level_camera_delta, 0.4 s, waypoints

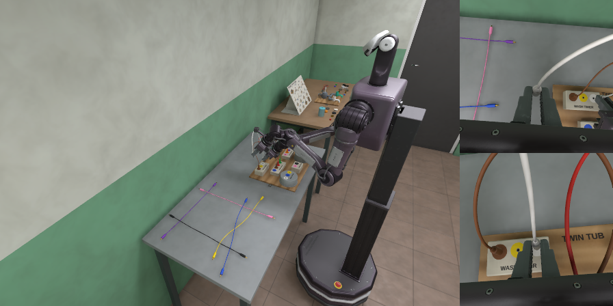R 193 995 1408, -53 79 32, 52 0 86, 11. L 110 834 1234, -49 82 30, 52 0 85, 11. Base. Camera 1095, -2 56 83, 100 4 0

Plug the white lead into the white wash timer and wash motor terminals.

R502500502500500500495 L500500500500500500495 B500500500
